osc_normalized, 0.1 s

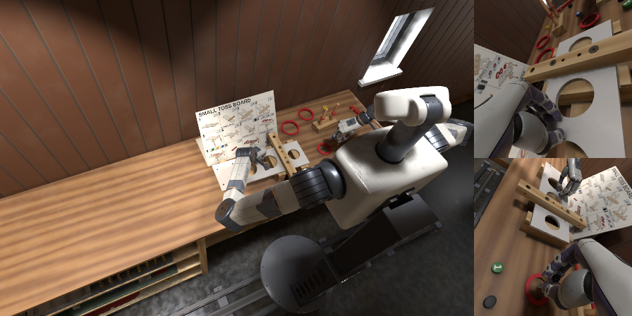R 401 -307 151, 0 0 -100, 33 94 0, 2, tips 15 37 124, 24 54 126, 7 54 125, -10 43 56, -22 42 51. L 480 112 80, 6 -9 -99, -50 86 -11, 14, tips 15 -32 124, 21 -61 126, 4 -61 125, -13 -62 122, -27 -64 109. Base. Camera -200 616 1362, 48 -27 -84, -40 -91 6

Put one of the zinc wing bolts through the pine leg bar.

[0.051, 0.141, 0.000, -0.003, 0.002, 0.240, 1.00, 0.000, 0.006, -0.003, 0.000, 0.000, 0.000, 0.000, 0.000, 0.000, 0.000, 0.000, 0.000, 0.000, 0.000, 0.000, 0.000, 0.000, 0.000, 0.000, 0.000, 0.000, 0.66, 0.000, 0.000, 0.000, 0.000, 0.000, 0.000, 0.000, 0.000, 0.000, 0.000, 0.000, 0.000, 0.000, 0.000, 0.000, 0.000, 0.000, 0.000]
